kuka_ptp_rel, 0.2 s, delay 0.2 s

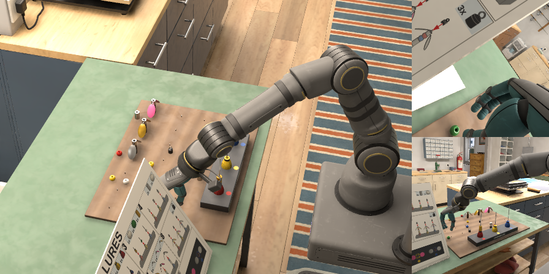R joints -7 20 26 99 -31 30 33, 507 248 66, 0 0 -100, 94 33 -1, 23, tips 12 21 104, 21 57 105, 6 57 105. Torso joints 448. Base. Camera 215 1253 1232, 15 -72 -67, -97 -23 3

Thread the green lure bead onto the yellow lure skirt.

PTP_REL {A1 -1.23, A2 1.07, A3 -1.46, A4 1.05, A5 -1.90, A6 -2.02, A7 2.01}
GRIP(23.3)
